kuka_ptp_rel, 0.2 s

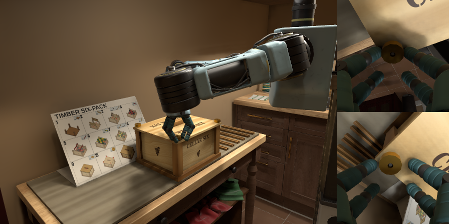R joints 72 26 -73 66 -109 86 96, 597 -159 197, 7 5 -100, -52 86 0, 37, tips 18 -27 131, 19 26 131, -19 26 131, -19 -26 131. L joints 72 45 -83 113 -102 94 -62, 409 156 197, -7 6 -100, -62 -78 0, 25, tips 18 20 131, 19 -21 131, -19 -20 131, -19 20 131. Torso joints 861. Base. Camera 16 906 533, 48 -83 -27, -87 -49 -3

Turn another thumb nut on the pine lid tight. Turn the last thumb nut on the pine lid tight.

R: PTP_REL {A1 -0.01, A2 0.03, A3 0.01, A4 0.05, A5 0.00, A6 0.00, A7 0.02}
R: GRIP(36.7)
L: PTP_REL {A1 0.04, A2 0.03, A3 0.00, A4 0.07, A5 0.05, A6 0.05, A7 -0.37}
L: GRIP(13.0)
L: SET_thumb({thumb_x 0.0, thumb_y -7.6, thumb_z 0.9})
L: SET_index({index_x 0.0, index_y 4.6, index_z 0.9})
L: SET_middle({middle_x 0.0, middle_y 5.3, middle_z 1.0})
L: SET_ring({ring_x 0.0, ring_y -5.3, ring_z 0.9})
